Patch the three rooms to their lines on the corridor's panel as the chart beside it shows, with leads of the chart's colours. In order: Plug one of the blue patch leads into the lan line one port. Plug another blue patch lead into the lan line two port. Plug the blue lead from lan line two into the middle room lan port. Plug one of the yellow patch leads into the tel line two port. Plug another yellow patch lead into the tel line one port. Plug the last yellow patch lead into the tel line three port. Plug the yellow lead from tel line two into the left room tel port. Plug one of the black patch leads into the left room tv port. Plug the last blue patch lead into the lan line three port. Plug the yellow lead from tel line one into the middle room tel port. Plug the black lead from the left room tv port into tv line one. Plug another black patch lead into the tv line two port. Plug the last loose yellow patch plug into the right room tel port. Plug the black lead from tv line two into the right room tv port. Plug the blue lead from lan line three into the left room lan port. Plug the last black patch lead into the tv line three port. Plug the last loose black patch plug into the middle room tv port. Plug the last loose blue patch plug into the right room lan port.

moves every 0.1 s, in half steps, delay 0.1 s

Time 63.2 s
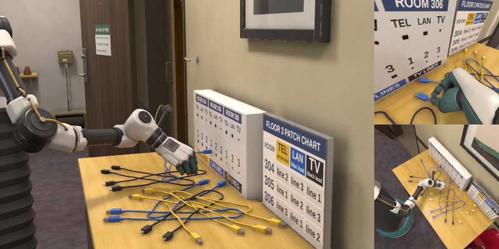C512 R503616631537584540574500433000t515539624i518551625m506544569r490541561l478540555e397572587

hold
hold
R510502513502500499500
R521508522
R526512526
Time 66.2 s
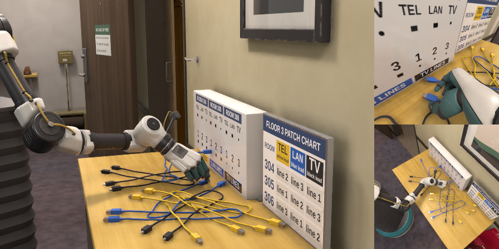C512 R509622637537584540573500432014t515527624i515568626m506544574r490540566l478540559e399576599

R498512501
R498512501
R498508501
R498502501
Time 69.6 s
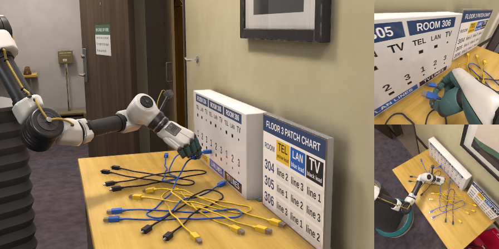C512 R504606640537584540573500432003t515534623i516559624m507545562r490542556l478542551e400573592

R492498510500512500500
R485498518500518500500
R484498527498524501500
R482500535498530501500
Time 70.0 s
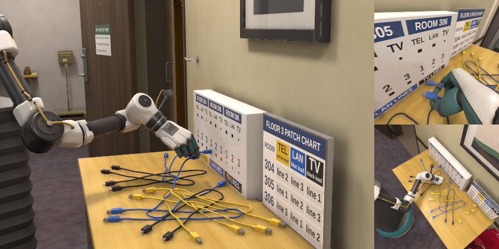C512 R502606642541584537567501425003t515534623i516559624m507545562r490542556l478542551e399575597

R481500542498534501500t502512497i502488496r500501500
R483502548498538501500t502510497i501489497
R491504550498538501500t503513496i502487495
R503508555498536501500t502510497i501489496
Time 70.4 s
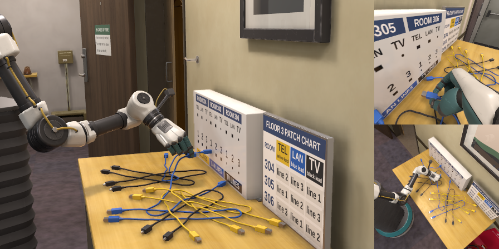C512 R499607650547584525546500411003t515534624i516559625m507545562r490543556l478542551e397581615

R518510555498532501500i502489496
R533512550500526500500
R544512541500518500500
R543510528
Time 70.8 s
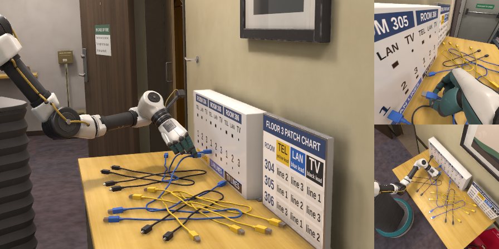C512 R505610660551585514527500404003t516534624i516559625m507545562r490543556l478542551e402577637

R536506516t502513496i502487495
R518500506t502511497i502489496r500500499
R506496501t502510497
hold
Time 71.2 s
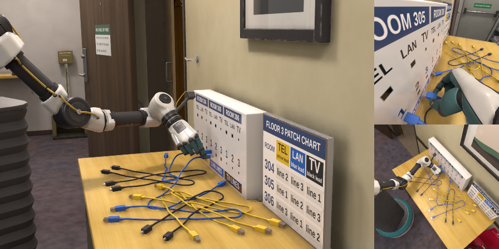C512 R511611663551585513525500403003t516534624i516559625m507545562r490543556l478542551e408570645

hold
hold
R497496499500502500500
hold
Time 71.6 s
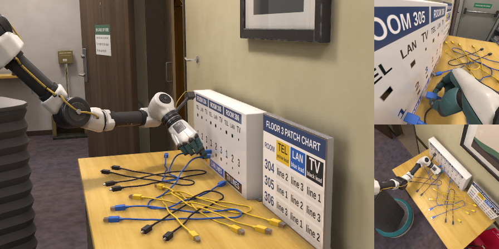C512 R511611663551585513525500403003t516534624i517559625m507545562r490543556l478542551e408570645

hold
hold
hold
hold
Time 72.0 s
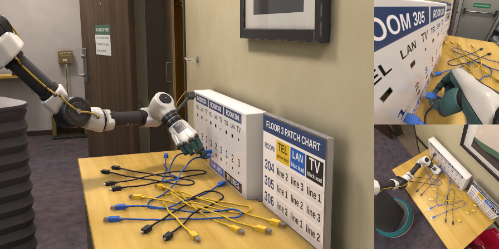C512 R511611663551585513524500403003t516534624i517559625m507545562r490543556l478542551e408570645

hold
hold
R500494504501504497500
R504494507501510494500
R504494507501508497500
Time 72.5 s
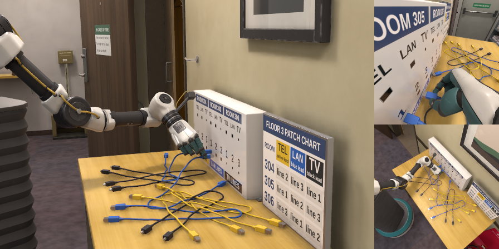C512 R511611663552585512523500403003t516534624i517559625m507545562r490543556l478542551e409570646

R505496504
R506496501
R506496501
R504494502500502500500
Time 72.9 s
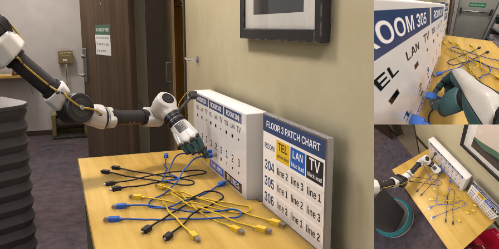C512 R513611664553584511520500402003t516534624i517559625m507545562r490543556l478542551e410567648

R505494504500504500500
R504496507500506500500t503510497i501489496
R504494507500506500500
R504494507501504497500t504513496i502487495
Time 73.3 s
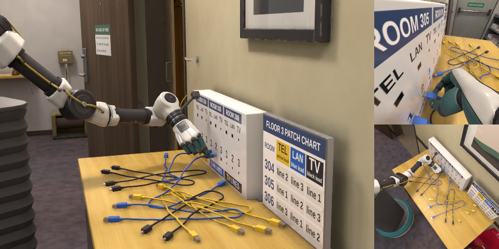C512 R514611665553584509518500402003t515534624i516559625m507545562r490543556l478542551e412565651

R503496505t504516495i502484494
R502496503500502500500t504519493i503482492
Rt505521492i504479491
Rt505523491i505477490
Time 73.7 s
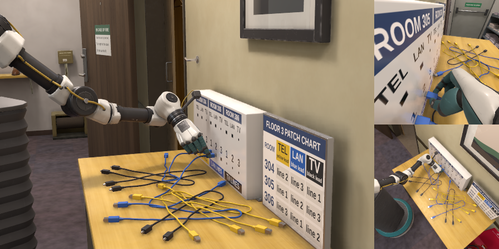C512 R515611665554584508515500401002t516534624i516559625m507545562r490543556l478542551e413563653

Rt505524490i505475489
hold
hold
hold
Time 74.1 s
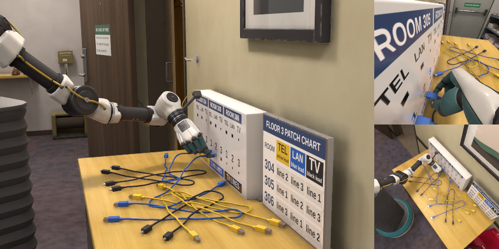C512 R515611665553584508515500401002t516535623i516559625m507545562r490543556l478542551e414562653

hold
Rt504519493i504480491
R498496501t501507498i501492498
R498498501t500499500i499501500
